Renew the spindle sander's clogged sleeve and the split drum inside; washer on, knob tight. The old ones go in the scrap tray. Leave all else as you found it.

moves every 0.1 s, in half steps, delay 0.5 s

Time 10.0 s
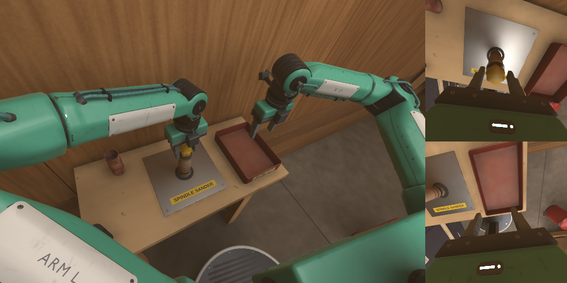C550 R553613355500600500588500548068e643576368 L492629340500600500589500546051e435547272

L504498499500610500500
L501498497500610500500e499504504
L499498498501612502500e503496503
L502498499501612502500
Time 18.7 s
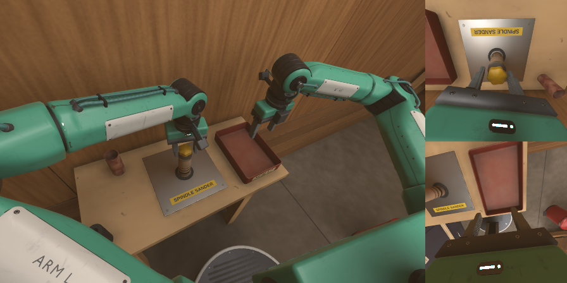C550 R553613355500600500588500548068e643576368 L492629340500600500402500479051e433552272

hold
L505498496500500500500
hold
L505498496500492500500
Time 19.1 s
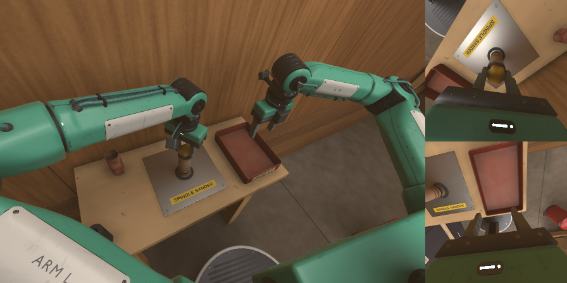C550 R553613355500600500588500548068e643576368 L492628340500600500412500547039e432553272

L505498496500456500500
L505498496500414500500e508490504
L505498496500394500500
L505498496500390500500
L506498498500390500500
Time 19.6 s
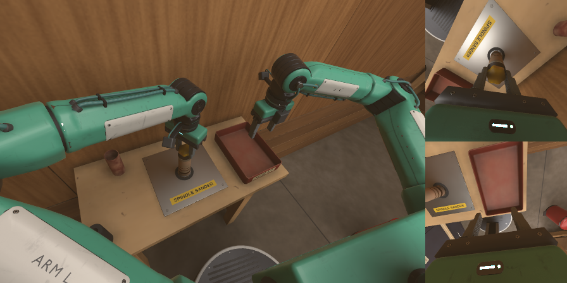C550 R553613355500600500588500548068e643576368 L492628340500600500414500552039e432553272

L506498498499390498500e512482504
L506498498499390498500
L506498498499390498500
L508498498499388498500
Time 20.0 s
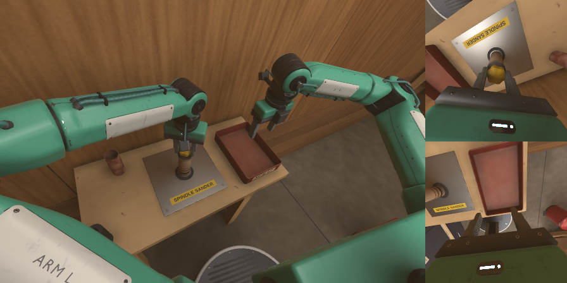C550 R553613355500600500588500548068e643576368 L492628340499600500400499503039e433551272

L508500498499388498500
L508500498499390498500e518476503
L508500498499390498500e503498503
L508500498500390500500e499504504
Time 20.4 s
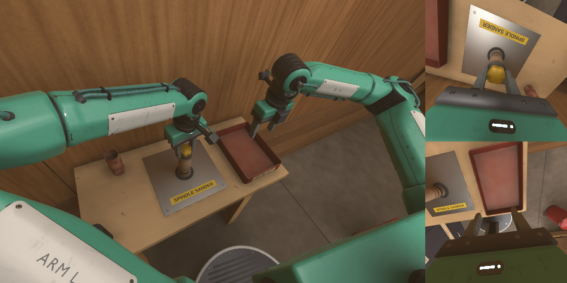C550 R553613355500600500588500548068e643576368 L492628340499600500428500431039e436546272

L508500498500390500500e494512506
L508500498502390499500e499504504
L506500498502388499500e501502504
L506500498502388499500e501500504
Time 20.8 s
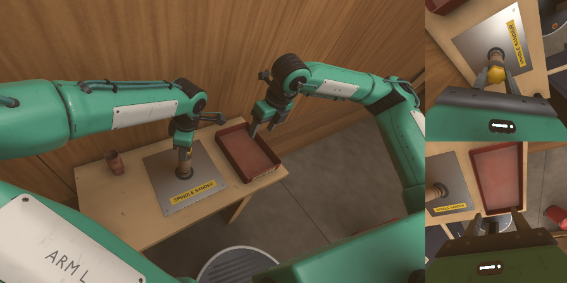C550 R553613355500600500588500548068e643576368 L492628340499600500500500400039e440539272

L506500498502390499500e504498505
L506500498500390500500e502502506
L506500498500390500500
L506500498502390499500e499504504
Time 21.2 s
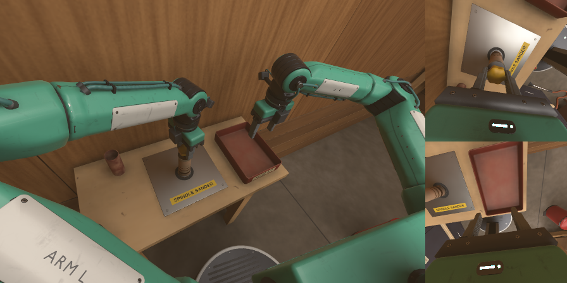C550 R553613355500600500588500548068e643576368 L492628340499600500571500430039e439540272

R504498499 L506500498500390500500e499504504
L506500498500388500500e496510506
L506500498500388500500e500502506
L506500498500390500500e500502506
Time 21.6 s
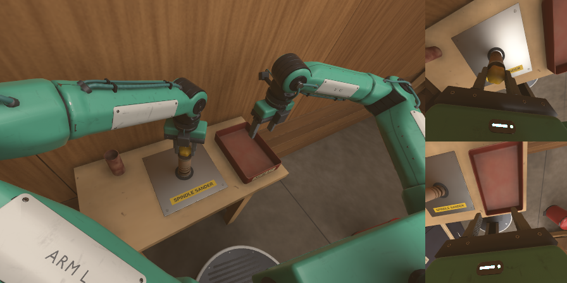C550 R553613355500600500588500548068e643576368 L492628340500600500600500503039e440540271

L506500498500390500500e502502506
L506500498500390500500
L506500498500392500500
L506500498500412500500e518478505
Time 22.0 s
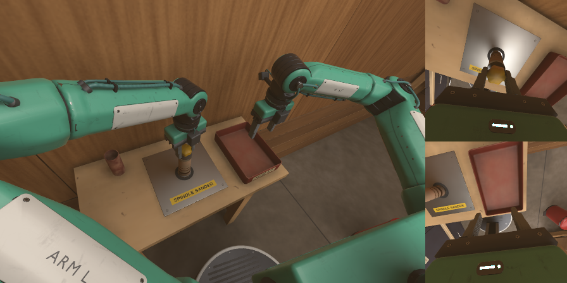C550 R553613355500600500588500548068e643576368 L492628340500600500575500567039e440540271

L506500498500436500512
L506500498500464500500
hold
L503498497500496500500
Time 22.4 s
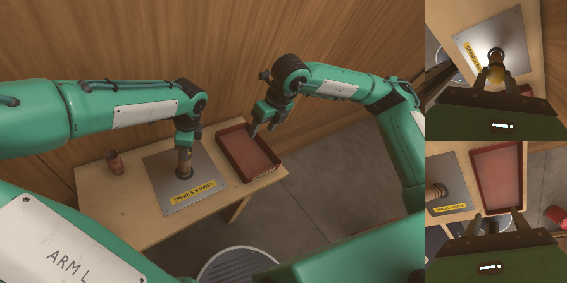C550 R553613355500600500588500548068e644576368 L492628340499600500494500600039e441538271

L501498497500506500500
L499498498500544500500
L500498500500586500500
L502498499502606499500e474538504
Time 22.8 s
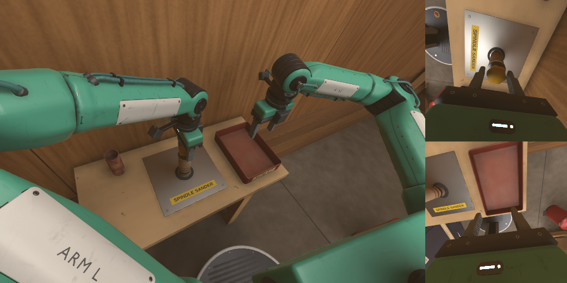C550 R553613355500600500588500548068e644576368 L492628340500600500448500586051e444534272

L501498497502610499500
L501498497500612500500
L501498497500612500500e484534507
L502498499500610500500
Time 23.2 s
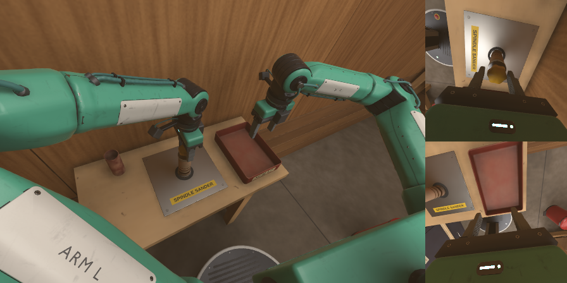C550 R553613355500600500588500548068e644576368 L492628340499600500459500591051e443535272

L501500497500610500500e485532507
L502498499501612502500
L502498499501612502500e487528506
L501498497500610500500
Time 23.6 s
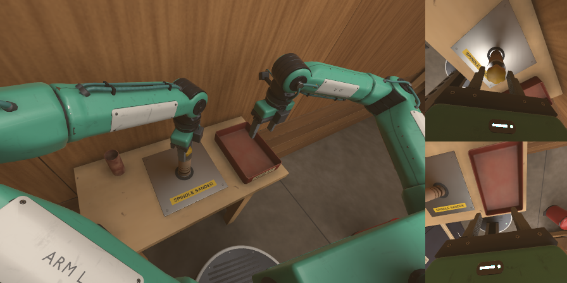C550 R553613355500600500588500548068e644576368 L492628340500600500538500593051e438542272

L501498497500610500500
L502498499500610500500e499504504
L502498499500610500500
L502498499502610499500
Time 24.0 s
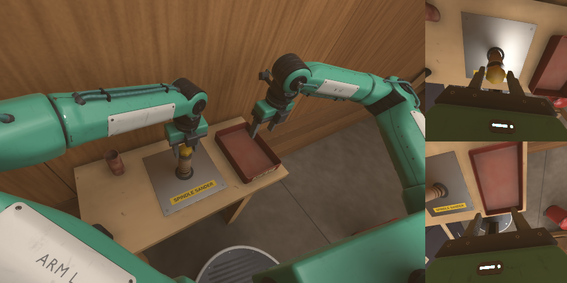C550 R553613355500600500588500548068e644576368 L492628340500600500594500535051e435548272

L501498497502612499500e503498503
L501498497501612502500
L504498499501610502500
L504500499500610500500e501502504
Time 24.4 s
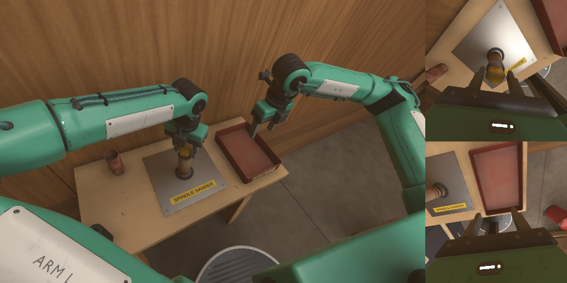C550 R553613355500600500588500548068e644576368 L492628340500600500589500455051e433552272

L501498497500610500500e505494503
L501496497503612501500
L501498497503612501500e501502504
L501500497500610500500e503496503
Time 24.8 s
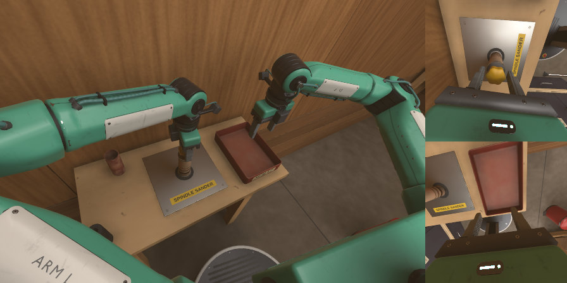C550 R553613355500600500588500548068e644576368 L492628340500600500537500407051e433552272

L502498499500610500500
L502498499500610500500e501502504
L502498499500612500500e504496505
L502498499501612502500
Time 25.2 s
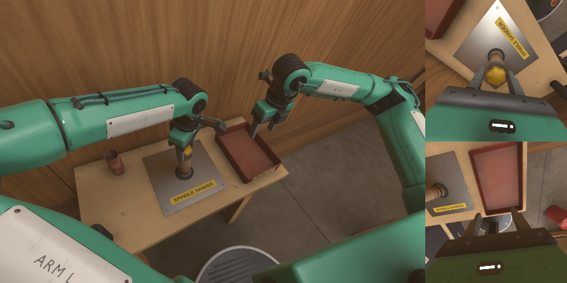C550 R553613355500600500588500548068e644576368 L492628340500600500448500414051e433552272

L501496497503604501460
L501498497500570500460
L501498497499534498460
L505498496500512500490
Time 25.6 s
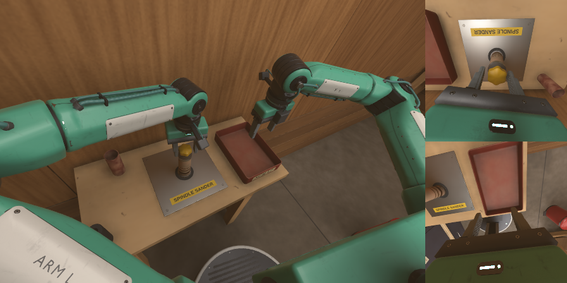C550 R553613355500600500588500548068e644576368 L492628340500600500402500479051e433552272

L505498496500502500490
L505498496499498498490
hold
hold
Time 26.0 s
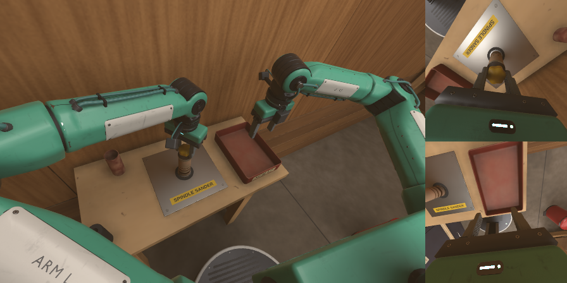C550 R553613355500600500588500548068e644576368 L492628340499600500412499548039e433553272

hold
L505498496499456498500e504500505
L505498496499410498500
L505498496499392498500
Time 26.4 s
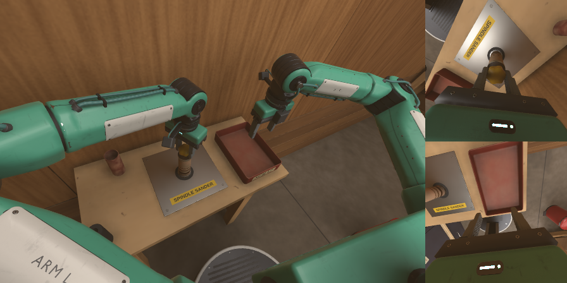C550 R553613355500600500588500548068e644576368 L492628340500600500415499552038e432553272

L505498496499390498500e511482503
L505498496499390498500
L506498498499388498500
L508498498499388498500e514478504
L508498498499390498500e511482503
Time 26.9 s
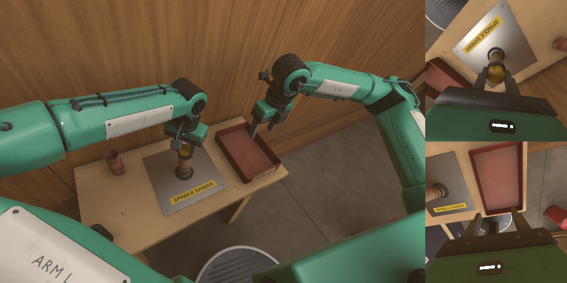C550 R553613355500600500588500548068e644576368 L492628340499600500403499524038e433552272

L508498498499390498500
L508498498501390497500
L508498498501390497500
L508498498501388497500e503496503
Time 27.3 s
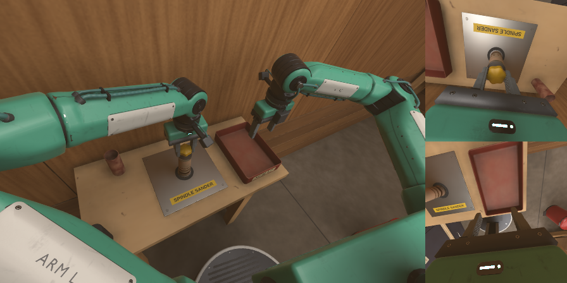C550 R553613355500600500588500548068e644576368 L492628340499600500415499447038e436546272

L508498498502388499500e499502504
L508498498502390499500e495510504
L508498498502390499500e501504504
L506498498502390499500e501502504
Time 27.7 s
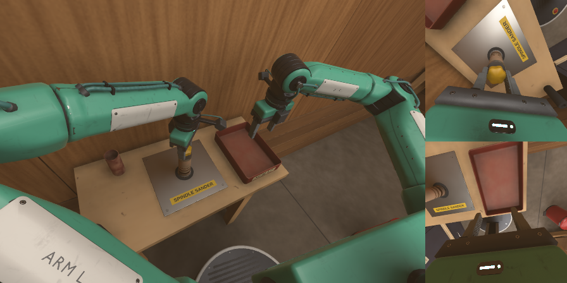C550 R553613355500600500588500548068e643576368 L492628340499600500479500402038e439541272

L506498498502390499500e501500504
L506500498502388499500e506496504
L506498498502388499500e502502506
L506498498500390500500e500504506
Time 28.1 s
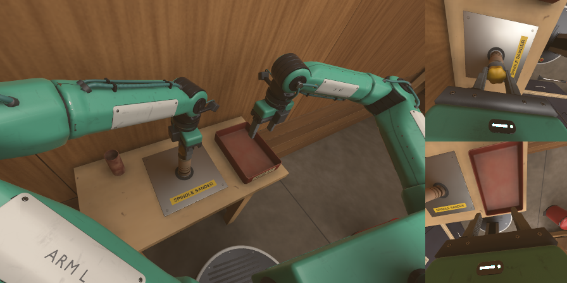C550 R553613355500600500588500548068e644576368 L492628340499600500556500417038e439540272

L506498498500390500500e497508505
L506498498500390500500
L506498498500390500500e502504506
L506498498500390500500e500504506
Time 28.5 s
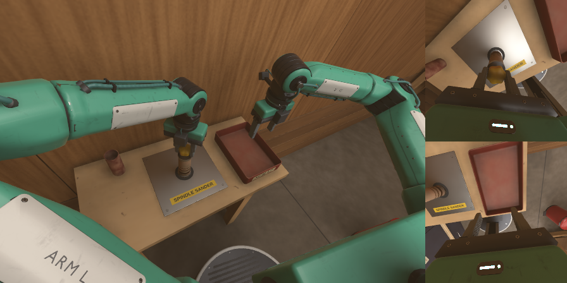C550 R553613355500600500588500548068e644576368 L492628340500600500596500473038e440539271

L506498498500388500500e500504506
L506500498500388500500e502500506
L506500498500390500500
L506500498500394500500e518478505
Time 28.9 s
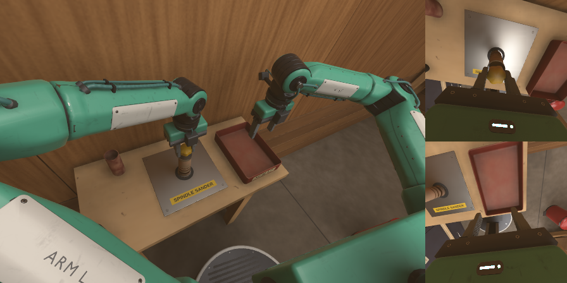C550 R553613355500600500588500548068e644576368 L492628340500600500581500559038e440539271

L506500498500412500500
L506500498500436500513
L506500498500464500500
hold
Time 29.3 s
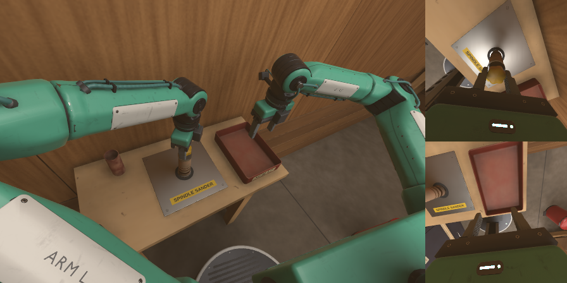C550 R553613355500600500588500548068e644576368 L492628340500600500523500597038e440540271

hold
L501498497500506500500
L501498497500544500500
L501498497500586500500
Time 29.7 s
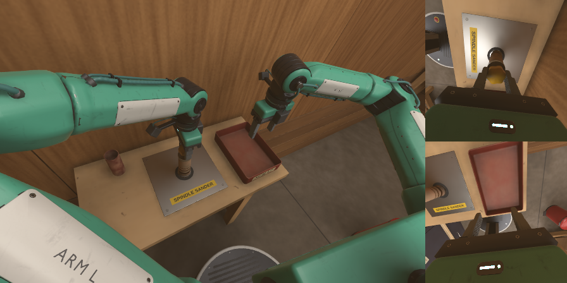C550 R553613355500600500588500548068e644576368 L492628340500600500452500588040e443535271

L499498498500608500500e474538504
L499498498500612500500
L502498499500610500500
L502498499500610500500e481534506
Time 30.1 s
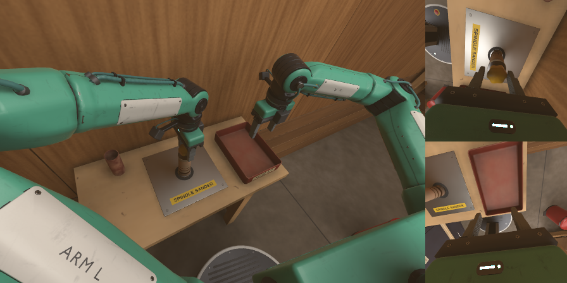C550 R553613355500600500588500548068e644576368 L492628340500600500448500585051e444534271

L502498499500610500500
L501498497500610500500
L501498497502612499500e487528504
L501498497502612499500
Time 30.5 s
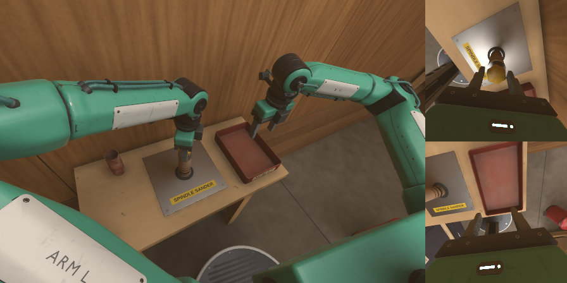C550 R553613355500600500588500548068e644576368 L492628340500600500518500598051e439541271

L501498497500610500500e490528508
L502498499501610502500
L502500499501610502500e500504506
L502498499500610500500
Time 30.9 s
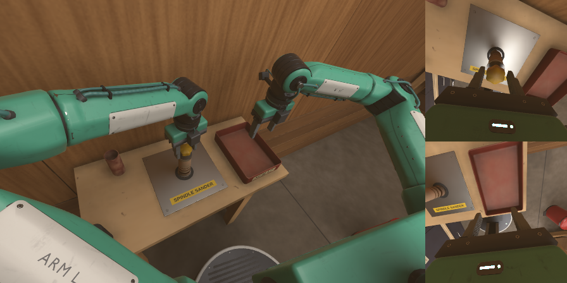C550 R553613355500600500588500548068e644576368 L492628340500600500584500554051e436546272

L503498497500612500500
L501498497500612500500e501502504
L502498499501610502500
L502498499503610501500
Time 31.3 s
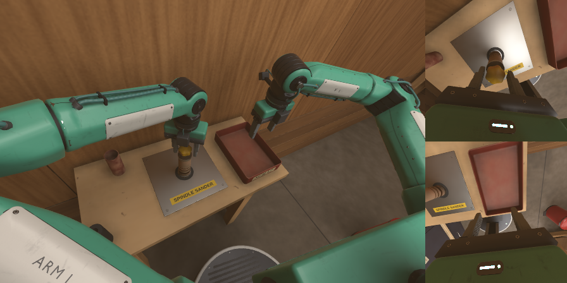C550 R553613355500600500588500548068e644576368 L492628340500600500597500475051e433552272

L503498497500610500500e503498501
L501498497500610500500e507490502
L502498499500612500500
L502498499500612500500e499502504
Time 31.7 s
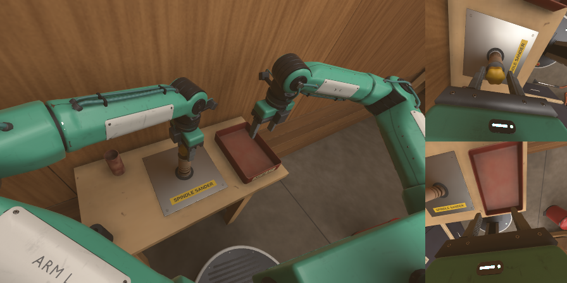C550 R553613355500600500588500548068e644576368 L492628339500600500556500417051e433552272

L502498499502610499500e503498503
L501498497503610501500
L501498497501612502500e501502504
L502498499500612500500e503496503
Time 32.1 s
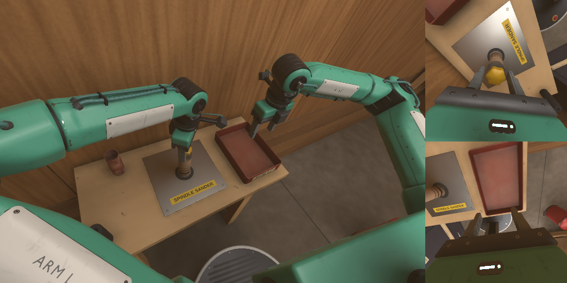C550 R553613355500600500588500548068e644576368 L492628340500600500468500405051e433552272

L502498499500610500500
L501498497500604500460
L501498497500570500460
L501498497500534500460
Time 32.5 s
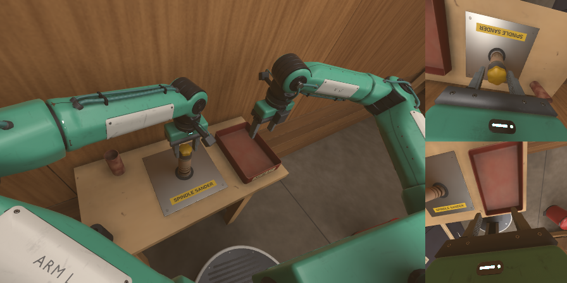C550 R553613355500600500588500548068e644576368 L492628340500600500413500450051e433552272

L506498498500512500490
L506498498500502500490
L506498498502500499490
hold
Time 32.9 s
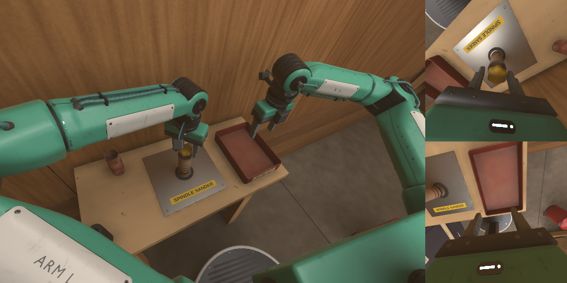C550 R553613355500600500588500548068e644576368 L492628340500600500408500539048e433553272

L506498498500498500500
hold
hold
L506498498500454500500e501498504
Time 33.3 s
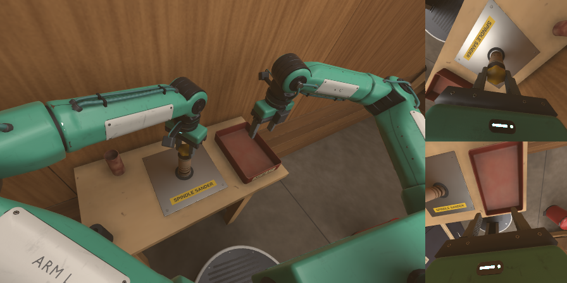C550 R553613355500600500588500548068e643576368 L492628340500600500415500552039e432553272

L506498498500410500500
L506498498500392500500
L506496498500390500500
L506496498500390500500e511480501
L506496498500390500500
L506496498499388498500
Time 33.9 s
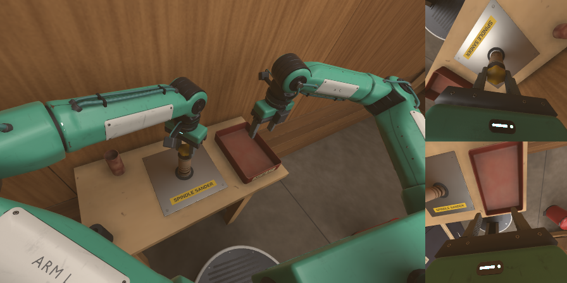C550 R553613355500600500588500548068e643576368 L492628340500600500409500541039e433553272

L506496498500388500500
L506496498500390500500
L506496498499390498500e515476501
L508496498500388500500
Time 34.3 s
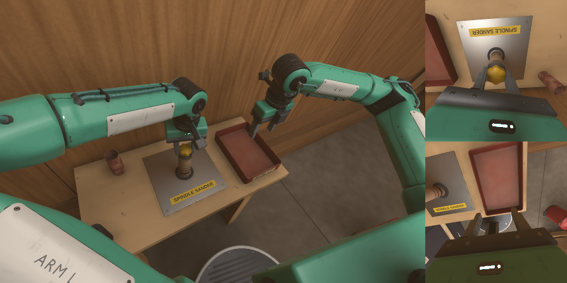C550 R553613355500600500588500548068e644576368 L492628340499600500403499474039e435548272

L506494498500388500500e506494504
L506494498499390498500e499502503
L506494498500390500500e495508504
L506494498500390500500e501502504
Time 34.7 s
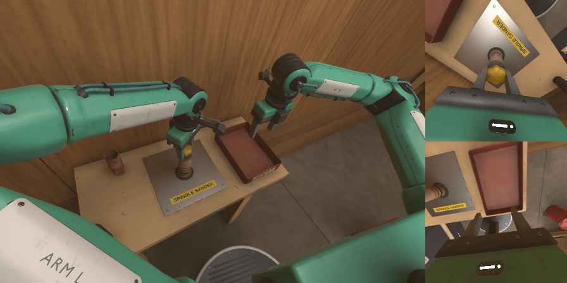C550 R553613355500600500588500548068e644576368 L492628340499600500461500408039e438542271

L506494498502390499500e501502502
L506494498502390499500e501500504
L506492498502390499500e499504504
L506492498500390500500e499502504
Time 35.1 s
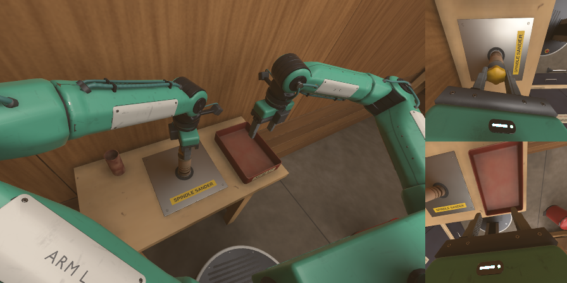C550 R553613355500600500588500548068e644576368 L492628340500600500540500408039e440539271

L506492498500390500500e505496503
L506492498502390499500e501500502
L506492498500392500500e505496503
L506492498500392500500e501502504
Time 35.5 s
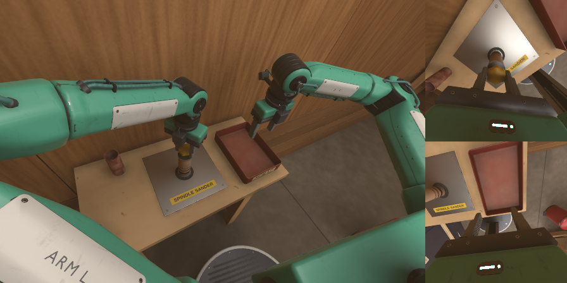C550 R553613355500600500588500548068e644576368 L492628340499600500590500456039e440540271

L506490498502390499500e501500502
L506490498500390500500e497506503
L506490498500394500500e501500504
L506490498502414499500e507490502
